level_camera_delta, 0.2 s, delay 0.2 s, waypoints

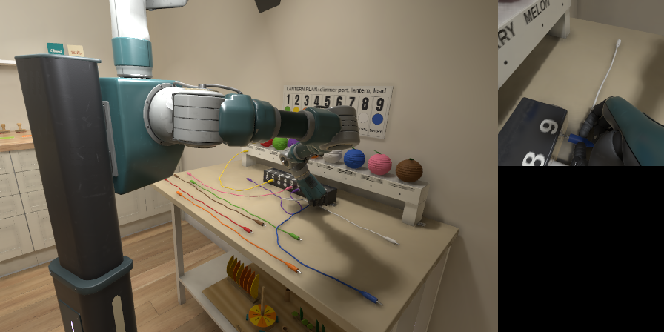R 277 425 940, 21 86 47, 59 27 -76, 1, tips 17 35 106, 19 56 108, 7 45 64, -10 43 56, -22 42 51. Base. Camera 442, 1 29 96, 100 -2 0

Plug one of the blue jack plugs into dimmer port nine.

R506499504500507500499t502519489i504481487m500500499r500500500l500500500 B500500500
